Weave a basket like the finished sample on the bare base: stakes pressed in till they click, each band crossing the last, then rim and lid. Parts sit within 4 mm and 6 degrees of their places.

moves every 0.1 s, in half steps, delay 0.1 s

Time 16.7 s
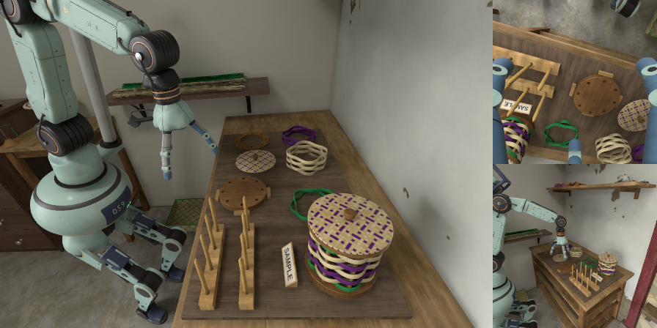C534 R451580388499600500528501596142t500418647i571541647m429541647e376488421

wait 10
B502502504
B508509514
B516517527
B523525538
B527530545
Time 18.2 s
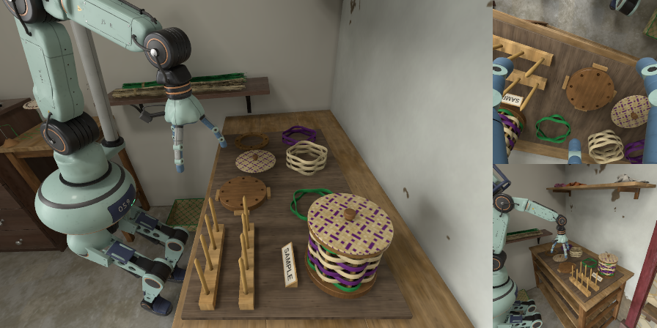C534 R461580400499600500521500598142t500418647i571541647m429541647e384488427

B528531547
B526529545
B523525540
B517518530
B509509515
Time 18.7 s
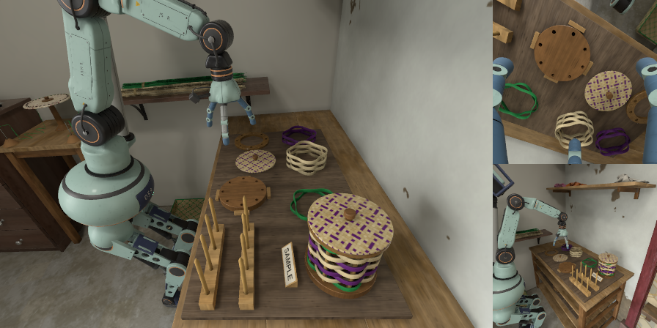C534 R482580428499600499505501600142t500418647i571541647m429541647e401488443

hold
hold
hold
hold
hold
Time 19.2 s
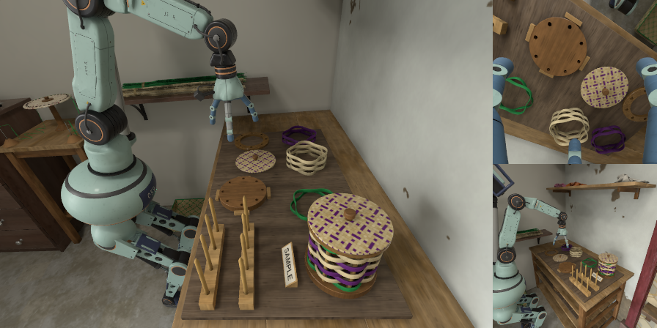C534 R482580429499600499504501600142t500418647i571541647m429541647e401488443

hold
R496500491500502500500t500505500i495497500m505497500
R494502481500506500500t500512500i490494500m510494500
R491506463500510500500t500511500i490494500m510494500
R486508446500514500500t500509499i491495499m509495499
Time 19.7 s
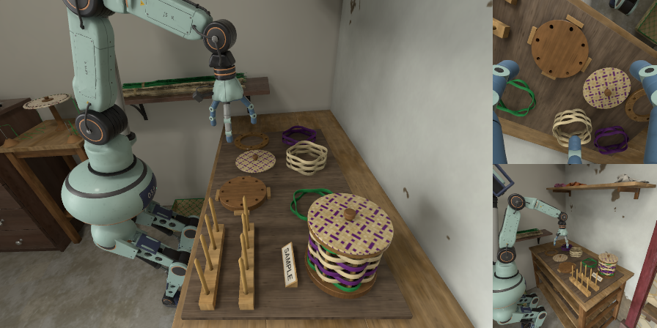C534 R481581424499600500509500600126t500429647i561535647m438535647e401487443

R480508428500518500500t500506500i491495500m509495500
R476510415500522500500t500505500i490495500m510495500
R475512409500524500500t500506500i490494500m510494500
R474512405498524500500t500507500i490494500m510494500
R474512403498524500500t500508500i490494500m510494500
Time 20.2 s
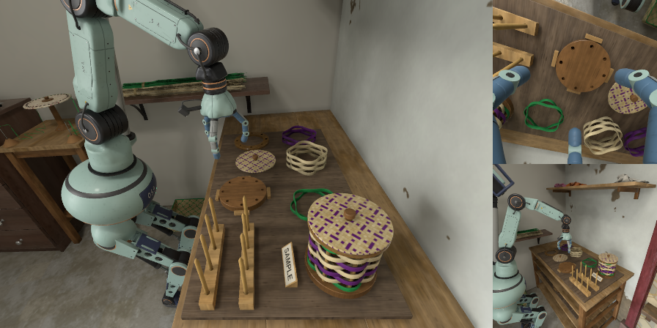C534 R474584401500600500529500596098t500439647i547527647m453527647e402488438

R472512406498526500500t500508500i490494500m510494500
R475512409498524500500t500508500i490494500m510494500
R475512411498522498500t500509500i490494500m510494500
R480510424500520498500t500509500i489494500m511494500
R482510438500516500500t500511500i489494500m511494500
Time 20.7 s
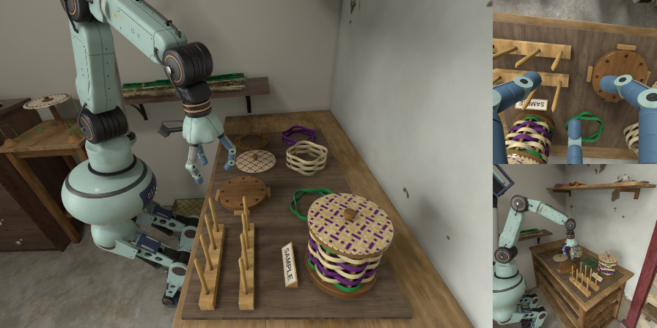C534 R467587377501600501549499587066t500452647i532519647m468519647e406491430

R489512461498510500500t500512500i489494500m511494500
R497514482498506500500t500512500i489494500m511494500
R499510494t500512500i495497500m505497500
Rt500513500i495497500m505497500
Rt500512500
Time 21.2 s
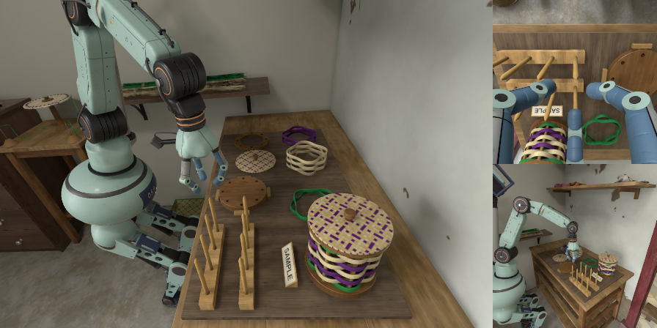C534 R466590371500600500554500584034t500471647i520512647m480512647e407492427

Rt500507497i488493495m512493495
Rt500504500i499499500m501499500
R500508502
R500518502i505503502m495503502
R500534502
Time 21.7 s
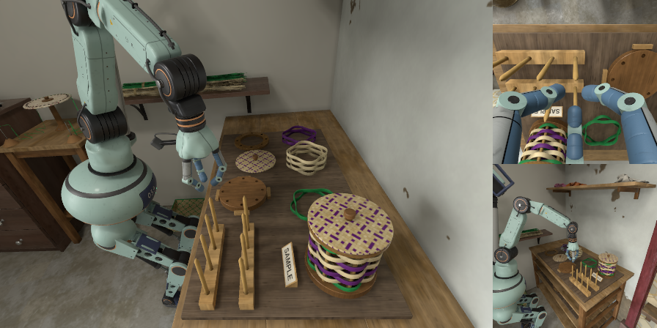C534 R466591372500600500554500584024t500479647i517510647m483510647e408493427

R500552500
R500570500
R500584500
R502588500
R500584500
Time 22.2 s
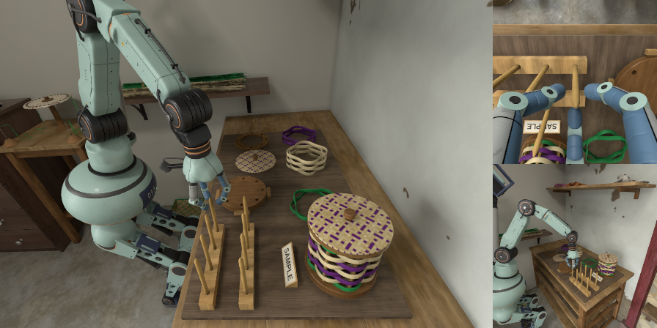C534 R466611372500600500554500584026t500479647i518511647m482511647e414498421

R500574500
R500560500
R500540500
R498524500
hold
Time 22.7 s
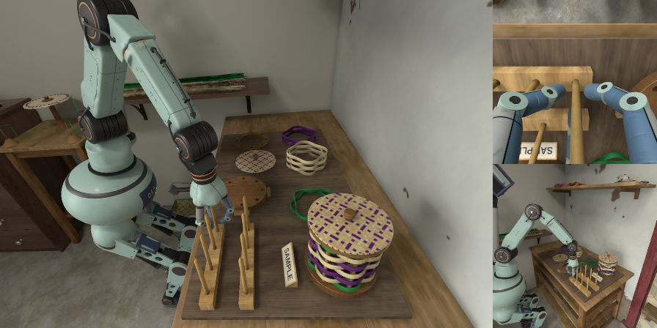C534 R465626372500600500554500584026t500479647i518511647m482511647e420503417

R500502500
hold
Rt500506500i495497500m505497500
hold
Rt500506500i495497500m505497500
Rt500506500i495497500m505497500
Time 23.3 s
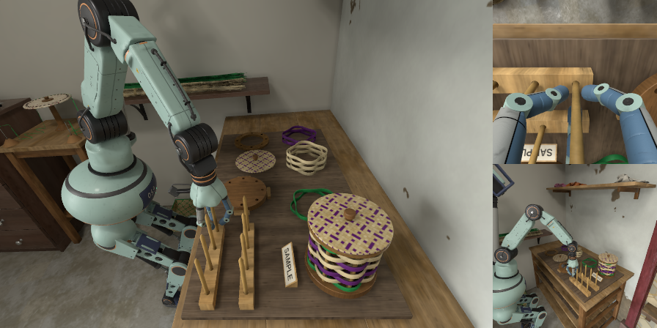C534 R465626372500600500554500584015t500485647i514508647m486508647e420503416

Rt500506500i495497500m505497500
Rt500506500i495497500m505497500
Rt500506499i494497499m506497499
Rt500503498i495497497m505497497
Rt500506496i491495494m509495494
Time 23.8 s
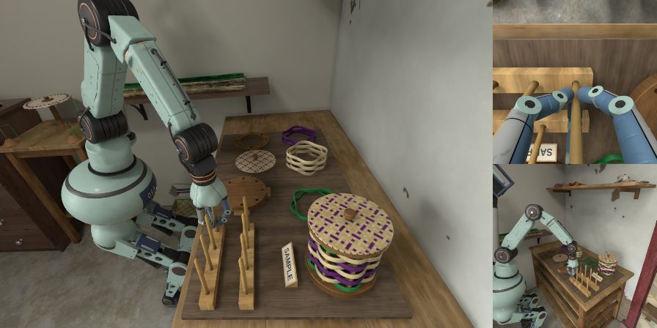C534 R465626372500600500554500584006t500490648i510506648m490506648e420503416

Rt500509494i487492491m512493491
Rt500509495i488493493m512494493
hold
hold
R500492500
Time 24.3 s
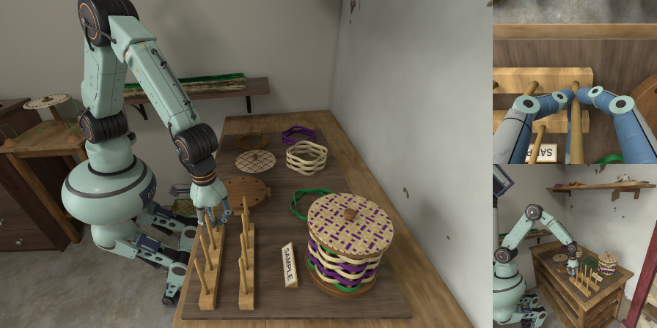C534 R465626372500600500554500584005t500491646i509506647m490505647e420503416

R500480500
R500462500
R503448506
R519450525
R540460547
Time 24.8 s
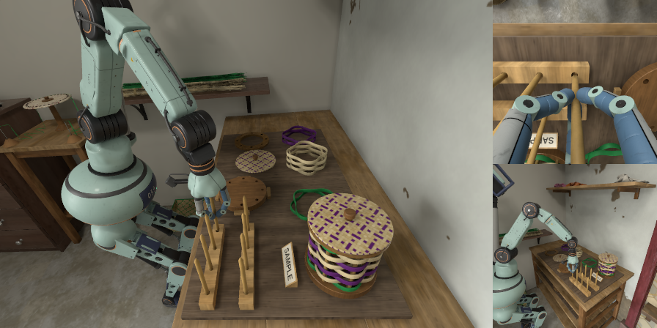C534 R467615374500600500554500584005t500491646i509506647m490505647e416499421

R553478563
R559494572
R561500576
R561500576
R561500576
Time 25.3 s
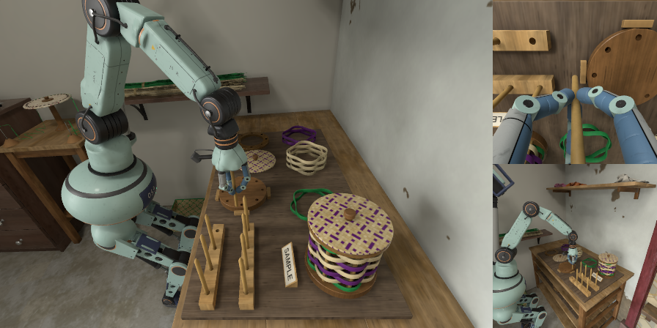C534 R483613394500600499554501584005t500491646i509506647m490505647e421499428

R561500576
R559500574
R556504571
R545514557
R532524539
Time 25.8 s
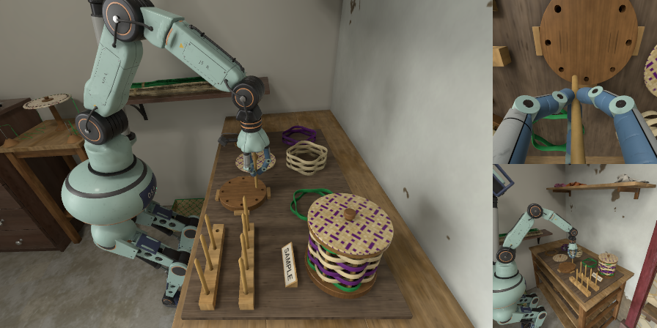C534 R499614413500600499554501584005t500491646i509506647m490505647e428504434

R516526519
R505522505
hold
hold
hold
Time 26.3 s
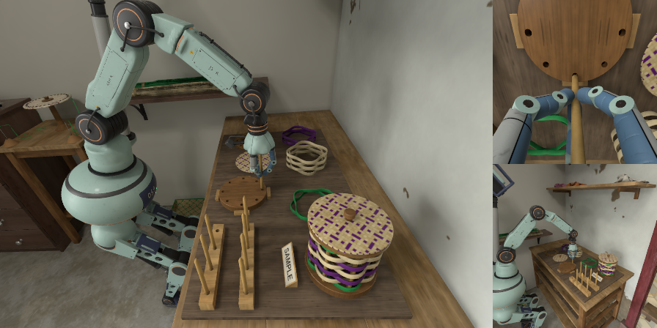C534 R501618415500600500554500584005t500491646i509506647m490505647e431506434

hold
R500502500
R500506500
R502510502
R502510502
R500510500
R500512500
